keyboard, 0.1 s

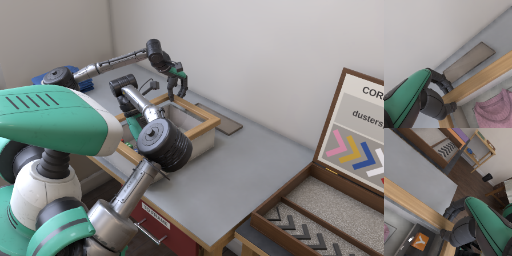R -116 748 964, -8 100 6, 70 10 -71, 22, tips 15 29 125, 24 66 125, 7 67 125, -10 43 56, -22 42 51. L -48 746 1313, -8 100 -5, -70 -9 -71, 22, tips 15 -27 125, 24 -64 125, 8 -64 125, -10 -43 56, -22 -42 51. Base. Camera 873, 1 56 83, 100 -2 0

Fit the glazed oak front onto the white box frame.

R> f2 w1 x15 L> f2 w1 x15
